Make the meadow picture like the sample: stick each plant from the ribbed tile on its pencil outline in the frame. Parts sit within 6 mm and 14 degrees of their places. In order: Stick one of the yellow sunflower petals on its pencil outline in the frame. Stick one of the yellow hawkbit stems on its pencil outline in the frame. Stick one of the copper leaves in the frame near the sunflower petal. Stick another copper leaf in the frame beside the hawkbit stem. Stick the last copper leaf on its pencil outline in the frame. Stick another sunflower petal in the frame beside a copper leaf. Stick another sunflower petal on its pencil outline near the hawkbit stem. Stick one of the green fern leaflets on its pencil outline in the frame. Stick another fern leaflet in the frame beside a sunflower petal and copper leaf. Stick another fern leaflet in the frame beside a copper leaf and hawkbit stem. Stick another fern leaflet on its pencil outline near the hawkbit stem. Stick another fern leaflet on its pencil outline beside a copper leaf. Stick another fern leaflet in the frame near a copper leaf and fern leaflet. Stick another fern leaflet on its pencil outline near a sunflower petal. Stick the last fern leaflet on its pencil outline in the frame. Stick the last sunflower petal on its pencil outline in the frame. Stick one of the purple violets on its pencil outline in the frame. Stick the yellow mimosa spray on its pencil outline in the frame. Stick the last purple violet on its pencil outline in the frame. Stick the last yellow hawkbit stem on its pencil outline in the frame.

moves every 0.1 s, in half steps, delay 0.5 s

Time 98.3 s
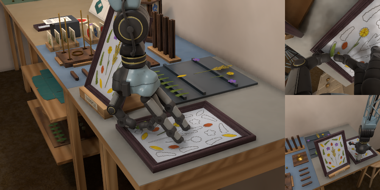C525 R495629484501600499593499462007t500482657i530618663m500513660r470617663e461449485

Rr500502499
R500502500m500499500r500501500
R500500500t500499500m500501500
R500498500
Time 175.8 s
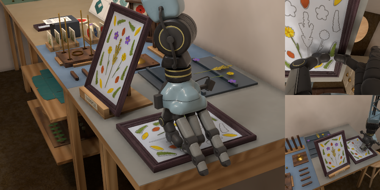C525 R521630461505599491550490414014t500480657i530619662m500517659r470619662e468458486

R497500505507468505500i500503497
R497500507507468505500
R497500507507470505500e499498449
R497500507507470507500
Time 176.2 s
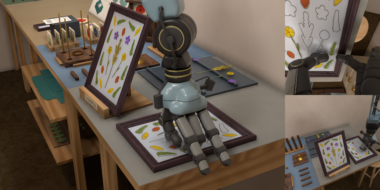C525 R521630461505600492551490414019t500477657i530621661m500520660r470624658e468458485

R497502507507468507500
R498502509505468507500
R497500507505470507500
R497500507505472507500
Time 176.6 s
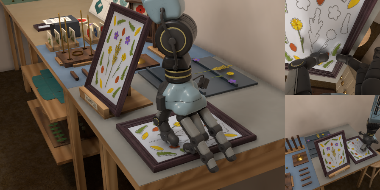C525 R521630463503600497569495428019t500477658i530624657m500520660r470624657e468458476

R498506502503482504500
R499510504
hold
R498504500m500501501
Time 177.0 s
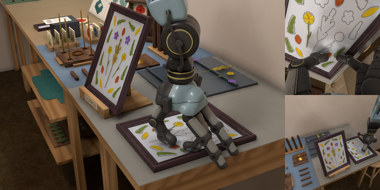C525 R520630465498600501585502447019t500477658i530624657m500520660r470624657e469458470

Rm500501502
Rm500502502
hold
hold
